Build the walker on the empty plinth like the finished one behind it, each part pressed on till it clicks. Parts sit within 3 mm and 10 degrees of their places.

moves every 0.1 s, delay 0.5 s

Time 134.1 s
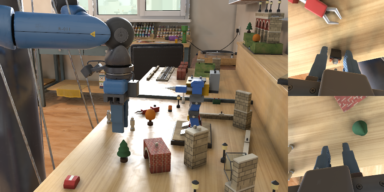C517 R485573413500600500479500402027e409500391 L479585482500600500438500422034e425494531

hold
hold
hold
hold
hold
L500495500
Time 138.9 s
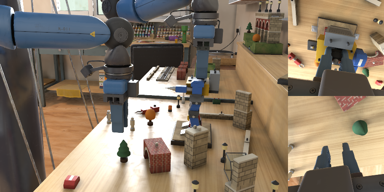C517 R485573413500600500479500402027e409500391 L538543431500600500479500402019e479498483

L499513500500500500500
hold
hold
L499508500
L499503500
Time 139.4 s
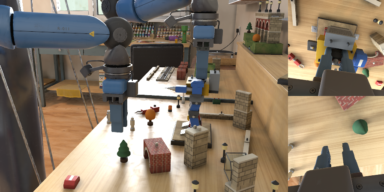C517 R484572413500600500479500402027e409500391 L538543431500600500479500402019e479498483

L500500500
L500498500
hold
hold
L499497500500500500510
L499497500500500500508
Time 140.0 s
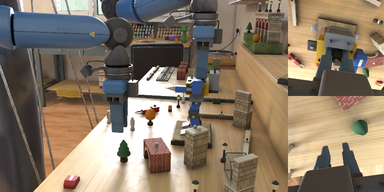C517 R485573413500600500479500402027e409500391 L538543431500600500479500402019e479498483

hold
hold
L500500500
L500501500
hold
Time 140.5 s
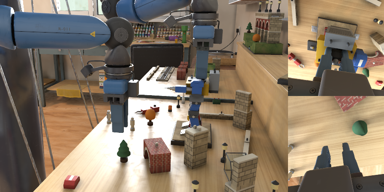C517 R485573413500600500479500402027e409500391 L538543431500600500479500402019e478498483

hold
hold
L500493500499500499500
L500485499498500497500
L501474499496500496500
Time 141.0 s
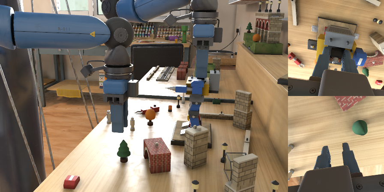C517 R485573413500600500479500402027e409500391 L538543431500600500479500402027e479498483

R500498502 L502464500495500495500
R501491508 L503464503495497495500
R504484518 L505470509496493495500
R507483534 L510483520497487497500
R510488548 L514495530497480499511
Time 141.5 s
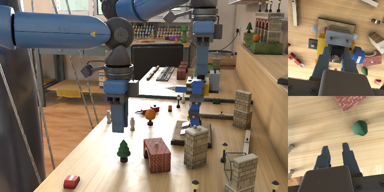C517 R485573413500600500479500402027e409500391 L538536431504600497479498402027e478498484

R511501551 L517507540499474503500
R510513547500500500500 L519517547501471506500
R507516532 L520527549502469506500
R503514517 L519533548502469505500
R500508506 L518536548502469505500
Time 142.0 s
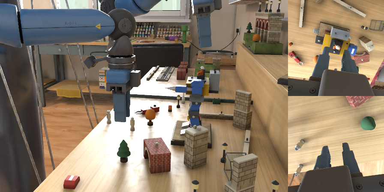C517 R487566424500600500479500402027e417502390 L541523437512599491494492401027e477499488

L518537548501468505500
R500500499 L519537547501468504500
L520537547501469503500
L521538548501469501500
L520538547501469500500
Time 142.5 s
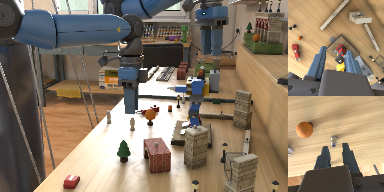C517 R491572442500600499479499402027e428503394 L552537463505600498549495413038e478500495

L518537542501472499500
L515536534500477499500
L511533523500485499500
R500500500 L507529513501491499500
L503520505
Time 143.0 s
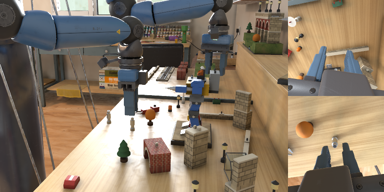C517 R491572442500600500479500402027e427503394 L563558489499600500590501457038e485498500

L501511501
L500505500
hold
hold
R500506501
